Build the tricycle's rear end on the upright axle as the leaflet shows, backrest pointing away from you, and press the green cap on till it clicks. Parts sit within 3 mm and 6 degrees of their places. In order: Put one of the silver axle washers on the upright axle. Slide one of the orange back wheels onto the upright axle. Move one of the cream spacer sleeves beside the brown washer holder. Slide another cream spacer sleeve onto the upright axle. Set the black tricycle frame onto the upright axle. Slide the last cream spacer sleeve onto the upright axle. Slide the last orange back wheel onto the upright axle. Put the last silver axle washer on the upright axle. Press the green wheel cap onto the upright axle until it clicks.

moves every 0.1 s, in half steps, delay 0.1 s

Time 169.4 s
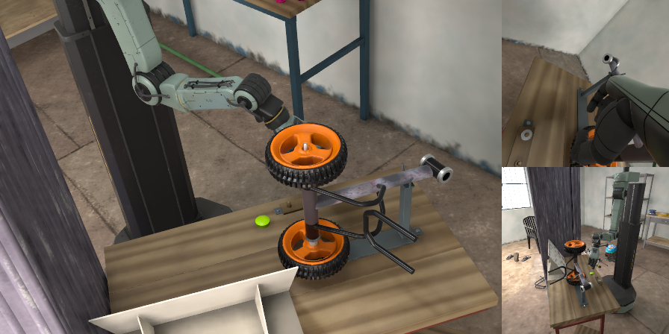C541 R506774553500599490598498481024t522528628i521590634m507553589r487548580e408733610

R477592505535508495500t500502500i500499497r500500501
R485580514527506495500i500497499
R494560520517506497500t500501500m500500499
R498542520506504499500t501506498i502491497m500500497r500501497
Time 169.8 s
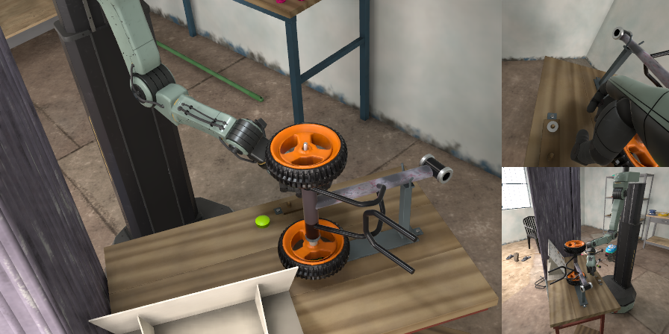C541 R501795555504598517597500476022t522529628i522587630m508553590r487548580e407733608

R500520512t500499500i500499500m501500500r500501500
Rt500501500i500498500r500499500
Rt500498501i499503501m500500502r500499502
R500500500i500501501
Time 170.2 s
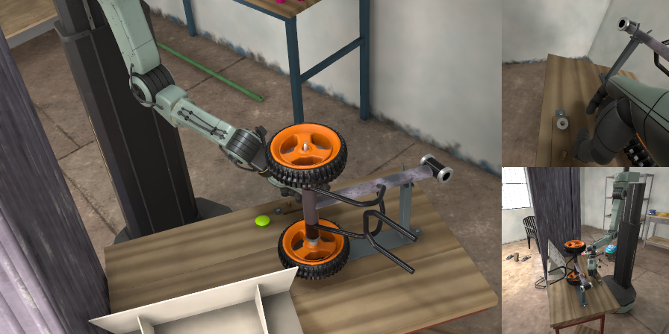C541 R501800558505598520597500474018t522530628i523582630m508553589r487548579e406733608

R502504503
R503518512
R504530521
R506538529
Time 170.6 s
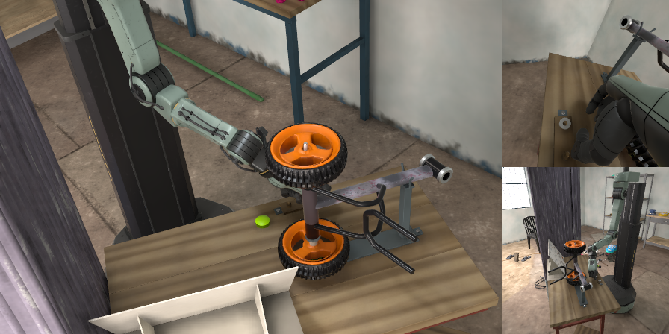C541 R502803560505598520597500474019t522530628i523583631m508553590r487548580e406733609

R509538530
R507534524
R504526519
R502512511
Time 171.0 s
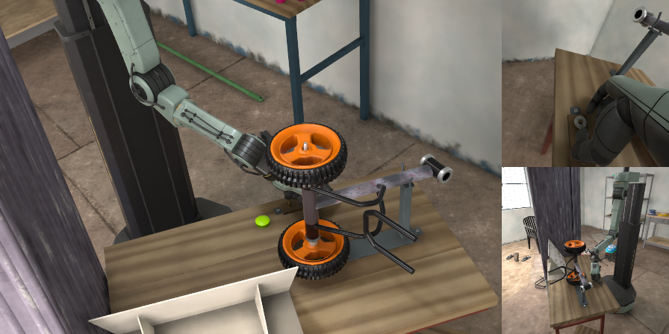C541 R503811566505598520597501474019t522530628i523583631m508553590r487548580e406733610

hold
R500500500
hold
Rt500502500i500497500
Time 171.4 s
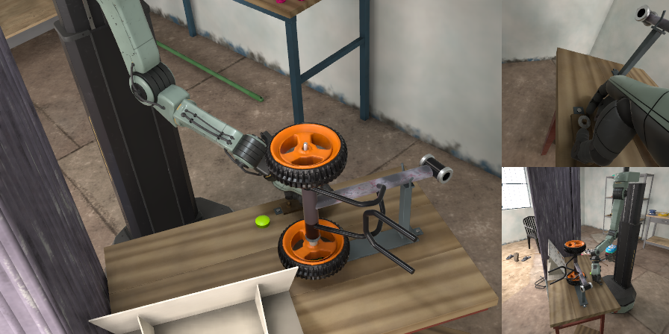C541 R503812566505598520597500474019t522530628i523583631m508553590r487548580e406733610

Rt500505500i501495500
Ri501495500
Ri501495500
Ri500495500
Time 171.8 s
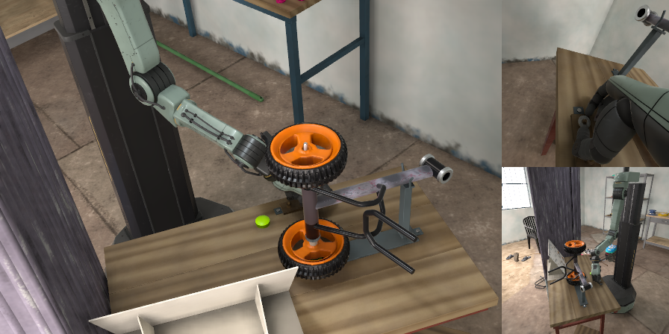C541 R503812566505598520597500474012t522534628i524578631m508553590r487548580e406733610

Rt500501500i500495500
Rt500502500i500495500
Rt500503500i501495500
Rt500500499i500499499m500500499r500500499
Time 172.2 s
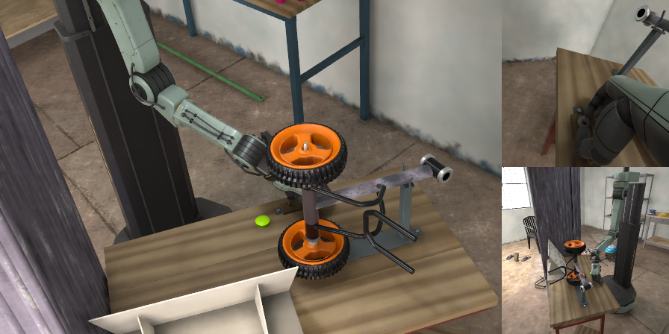C541 R503812566505598520597500474008t522535629i524573631m508553590r487548580e406733610

Rt500502499i500497498m500500496r500500497
Rr500500496
Rt500504499m500500496r500500496
Ri500497499m500500496r500500496
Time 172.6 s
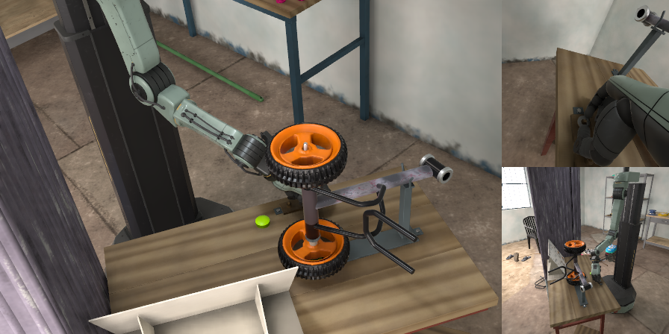C541 R503812566505598520597500474007t522536628i524572630m508553586r487548577e406733610

Rm500500496r500500497
Rm500500496r500500497
R500500500m500500496r500501497
R500494500
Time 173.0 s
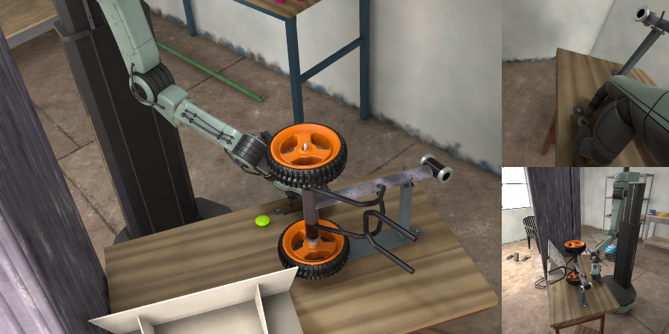C541 R503812566505598520597500474007t522537628i524572630m508553581r487548572e406733610

R500488500
R500484500m500501498r500501498
R500484500
R500482500
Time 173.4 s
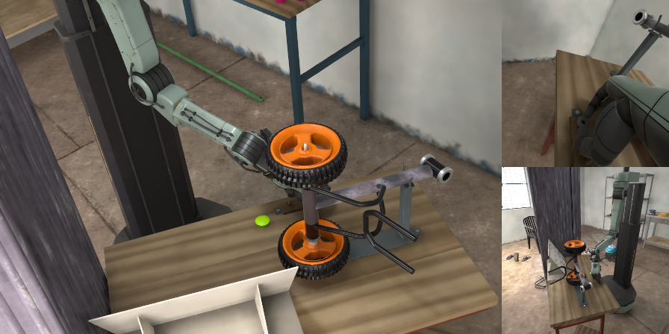C541 R503809566505598520597500474007t522537628i524572630m508554578r486550570e405733611

R502474499
R503460498500502500500
R504442495497504499500
R505422492496506500500
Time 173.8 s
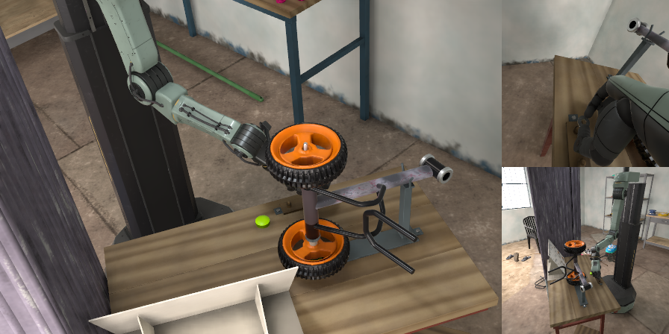C541 R504802566505598519596500473007t522537628i524572630m508554577r486550569e404733612

R506404491495506503500
R508394490496508505500
R507388489496508505500
R504384488498508504500
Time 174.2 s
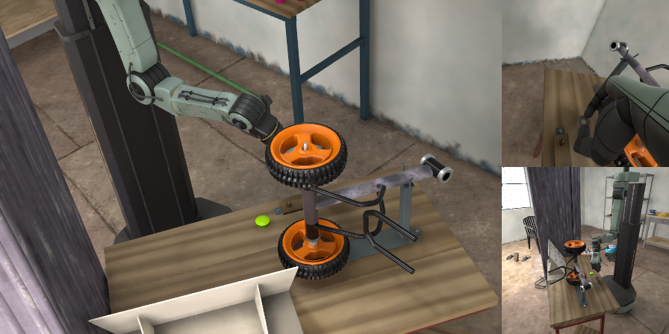C541 R505780564505599515594500467007t522537628i524572631m508554577r486550569e404734613

R503384489498510504500
R502384492496510505500
R503384493496510505500
R502384492497510502500
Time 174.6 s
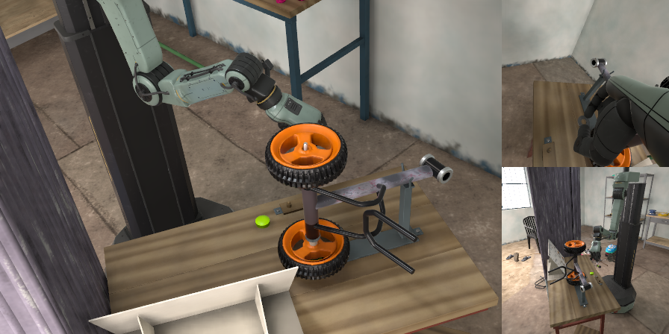C541 R505754562504599511592501460007t522537628i524572631m508554577r486550569e409733609

R499384487497510499500
R498386478497514499500
R497390464499520498500
R498404443502526499500
